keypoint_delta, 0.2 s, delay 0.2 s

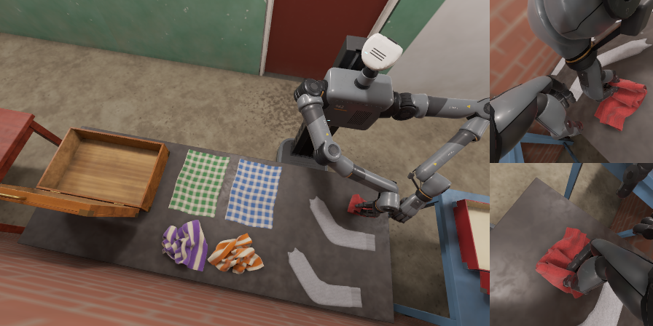R 639 1190 261, -54 82 19, 78 58 -24, 2, tips 16 33 124, 24 52 125, 6 53 125, -13 49 121. L 762 1099 227, 0 100 0, 62 0 78, 40, tips 17 -18 123, 26 -75 124, 6 -75 124, -15 -75 121. Base. Camera 1999, 2 92 39, 100 -3 0

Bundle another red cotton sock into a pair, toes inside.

R514517499482483501473481505t507545476i498474486m500486493r500499500 L500500500t500500500i500500500m500500500r500500500 B500500500
